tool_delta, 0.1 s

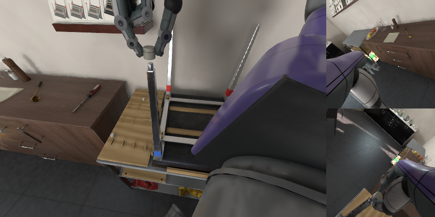R -23 51 184, 0 100 0, -99 0 -11, 6, tips 15 31 124, 16 60 125, 7 45 63, -10 42 56. L -520 -58 -176, 0 100 0, 77 0 -64, 96, tips 15 12 123, 21 -106 124, 4 -106 125, -13 -107 122. Base. Head -50 45. Camera 534, 0 71 71, 100 0 0

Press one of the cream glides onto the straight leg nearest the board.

R501500503500500500494t501512497i502489496m500499500r500499500 L500500500 B500500500
